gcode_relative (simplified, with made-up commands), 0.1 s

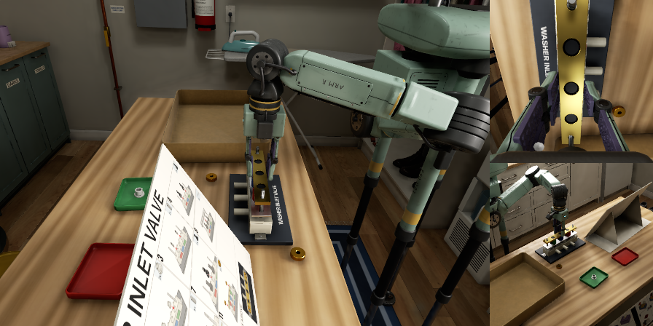R 574 231 995, 0 0 -100, 100 0 0, 32. Base. Camera 638 844 1383, -4 -85 -52, -100 2 4

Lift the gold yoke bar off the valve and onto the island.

G91 G1 X0.0 Y0.2 Z6.6 A0.0 B0.0 C0.0 S23.3
